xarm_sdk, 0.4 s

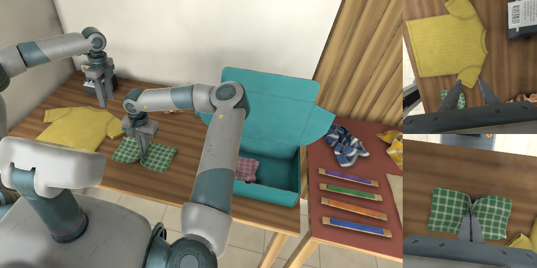R 530 83 13, 1 0 -100, 4 100 0, 3. L 651 282 143, -6 0 -100, 100 0 -6, 50. Base. Camera -126 -287 840, 70 15 -70, 24 -97 3
right.set_servo_cartesian([530.3, 83.2, 13.5, 179.9, 0.3, 178.0])
right.set_gripper_position(17)
left.set_servo_cartesian([650.7, 282.0, 142.5, -176.4, 0.0, 89.8])
left.set_gripper_position(332)
base.move(0.0, 0.0, 0.0)

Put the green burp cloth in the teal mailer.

right.set_servo_cartesian([529.4, 82.1, 28.4, 179.9, -0.2, 178.0])
right.set_gripper_position(18)
left.set_servo_cartesian([651.2, 282.1, 142.1, -176.4, 0.0, 89.8])
base.move(0.0, 0.1, 0.0)
